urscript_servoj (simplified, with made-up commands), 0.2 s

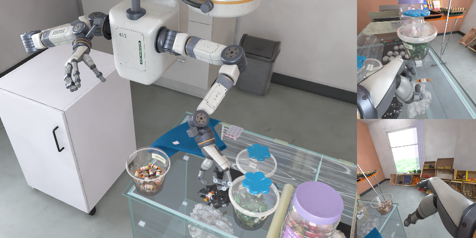R joints 86 36 -66 134 -142 76 -67, 425 54 247, 31 71 -63, 94 -12 32, 96, tips 15 -12 123, 21 106 124, 4 106 125, -13 107 122, -28 104 102. L joints -51 102 28 94 41 -56 144, 479 529 20, 57 1 -82, 4 -100 1, 17, tips 16 -25 107, 17 -70 107, 6 -44 75, -10 -40 66, -21 -39 60. Torso joints 601. Camera 1173 754 910, -69 -34 -64, -45 89 1
right: servoj([1.4945, 0.6217, -1.1435, 2.3325, -2.4807, 1.3305, -1.1654])
right: rq_move(0)
right: set_thumb([0.015, -0.012, 0.123])
right: set_index([0.021, 0.106, 0.124])
right: set_middle([0.004, 0.106, 0.125])
right: set_ring([-0.013, 0.107, 0.122])
right: set_little([-0.028, 0.104, 0.102])
left: servoj([-0.8964, 1.7819, 0.4887, 1.6445, 0.7240, -0.9791, 2.5047])
left: rq_move(210)
left: set_thumb([0.016, -0.025, 0.107])
left: set_index([0.017, -0.070, 0.107])
left: set_middle([0.006, -0.044, 0.075])
left: set_ring([-0.010, -0.040, 0.066])
left: set_little([-0.021, -0.039, 0.060])
set_torso([0.601])

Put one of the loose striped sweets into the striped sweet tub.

left: servoj([-1.0135, 1.8918, 0.4924, 1.5402, 0.7556, -0.8854, 2.5866])
left: set_thumb([0.016, -0.024, 0.106])
left: set_middle([0.006, -0.043, 0.074])
